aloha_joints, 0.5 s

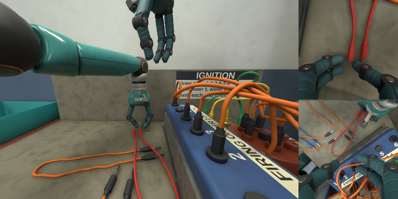R joints 125 48 -84 94 -62 89 -68, 434 -39 1115, 0 0 -100, 77 -64 0, 30, tips 0 -24 146, 12 23 146, -12 23 146. L joints 91 13 -60 40 72 -88 -34, 594 2 866, 0 -1 -100, -23 97 -1, 15, tips 0 16 144, 12 -17 146, -12 -16 146. Torso joints 468. Base. Head -4 13. Camera 201 -8 1069, 97 -7 -23, -7 -100 0
[1.585, 0.234, -1.055, 0.706, 1.257, -1.544, -0.590, 0.12, 0.000, 0.016, 0.144, 0.012, -0.017, 0.146, -0.012, -0.016, 0.146, 2.183, 0.830, -1.474, 1.640, -1.089, 1.557, -1.192, 0.24, 0.000, -0.024, 0.146, 0.012, 0.023, 0.146, -0.012, 0.023, 0.146, 0.468, 0.000, 0.000, 0.000, -0.075, 0.234]

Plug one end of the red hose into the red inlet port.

[1.587, 0.167, -1.065, 0.598, 1.247, -1.518, -0.662, 0.16, 0.000, 0.018, 0.145, 0.012, -0.018, 0.147, -0.012, -0.017, 0.147, 2.183, 0.831, -1.473, 1.641, -1.089, 1.556, -1.193, 0.24, 0.000, -0.024, 0.146, 0.012, 0.024, 0.146, -0.012, 0.023, 0.147, 0.468, 0.000, 0.000, 0.000, -0.075, 0.234]
